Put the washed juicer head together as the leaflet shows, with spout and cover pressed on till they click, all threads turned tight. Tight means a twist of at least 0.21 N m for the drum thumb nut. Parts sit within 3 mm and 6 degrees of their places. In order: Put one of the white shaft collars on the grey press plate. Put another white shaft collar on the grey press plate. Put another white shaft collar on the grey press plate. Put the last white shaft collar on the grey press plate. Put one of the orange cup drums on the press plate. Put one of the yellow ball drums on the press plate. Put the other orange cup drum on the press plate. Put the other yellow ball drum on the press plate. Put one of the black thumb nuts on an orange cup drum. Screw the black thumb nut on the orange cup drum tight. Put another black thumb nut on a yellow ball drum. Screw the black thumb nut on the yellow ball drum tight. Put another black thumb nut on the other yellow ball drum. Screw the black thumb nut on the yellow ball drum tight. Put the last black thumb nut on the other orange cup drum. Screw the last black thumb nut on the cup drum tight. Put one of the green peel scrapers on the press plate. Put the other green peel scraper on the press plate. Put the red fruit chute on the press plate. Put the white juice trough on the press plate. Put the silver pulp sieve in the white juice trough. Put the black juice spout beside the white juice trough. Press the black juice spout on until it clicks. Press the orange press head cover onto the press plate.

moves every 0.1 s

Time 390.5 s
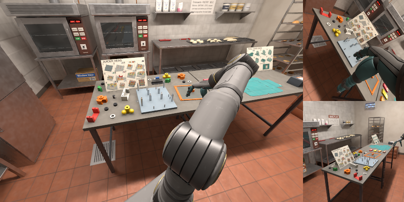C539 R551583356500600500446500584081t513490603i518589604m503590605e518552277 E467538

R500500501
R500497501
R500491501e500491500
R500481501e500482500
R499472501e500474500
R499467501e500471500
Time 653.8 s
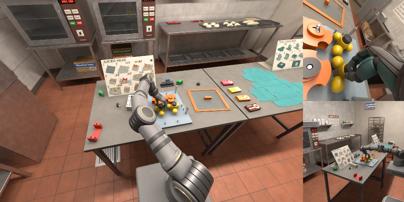C547 R517657384500600501586500449024t511520604i518556606m504557605e491598315 E488547

R499499499499522500500t504512497m500494498
hold
hold
hold
Rt505512497
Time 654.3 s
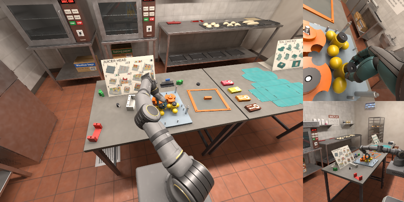C547 R517657384501600500579500439024t511520604i518556606m504557605e496600320 E488547

Rt503507499i499495499m500496499
Rt500501500i500499500m500499500
Rt500499500i500501500m500501500
R499500499t500499500i500501500m500502500
Rt500498500i500502500m500502500
Rt500497500i500502500m500503500
Rt500496500i500504500m500504500
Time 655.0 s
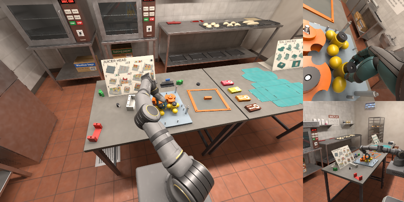C547 R517657383500600500579500439030t511517604i518560606m503560606e496600320 E488547

Rt500498500i499503499
hold
Rt501500500i500502500
R501499501500490500500i500501500
R501499501500469500500
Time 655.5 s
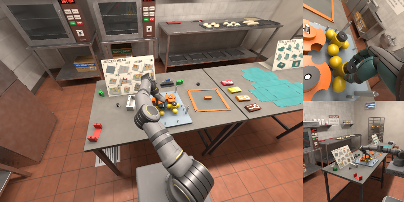C547 R517657383500600500580500440035t512515604i518564605m503563606e496600319 E488547

R500499501500448500500t501500500
R499499500500434500500
R500499499500427500500
R500499498500425499500
R500500498500424499500
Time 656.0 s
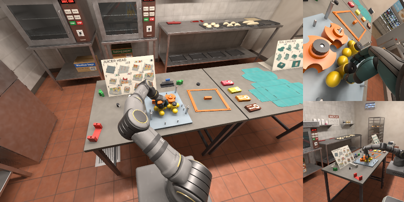C547 R517657384499600500599501516035t512515604i518563605m503563606e485587302 E488547

R500501498500424499500
R500501498500426499500
R500502498500428500500
R499500499501433500500
R499498500502444500500
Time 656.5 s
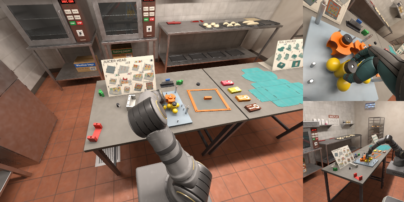C547 R517658383500600497541502591036t512515604i518565605m503564606e501565296 E488547

R498495501502454500500i500498500
R499495501502462500500e568485509
R500495501501466500500i500497500m500499499e566492508
R500496501501466501500e565498508
R500497501501465501500i500498500
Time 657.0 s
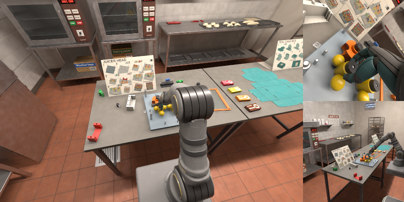C547 R517658383501600499487501599036t512515604i518564605m503563605e528558300 E488547

R500496501501463501500i500498500m500499500
R500496501501461501500t500501500e557513509
R500497501500453501500t500505500i500499500m500494500
R500498501500443502500i500501500m500496500
R501498501500450502500i500501500m500495500
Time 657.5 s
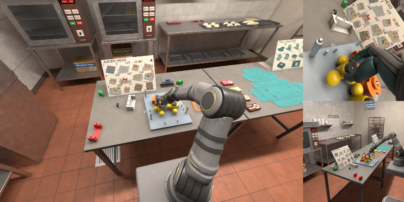C547 R516657383502600499435502576030t512518604i518562605m503560605e551563305 E488547

R502498501501466502500t500504500m500501500
Rt501507499i500494499m500498499
R501500500t502519495i500486497m500494498
Rt503529489i499479494m500490497
Rt503529488m501490497
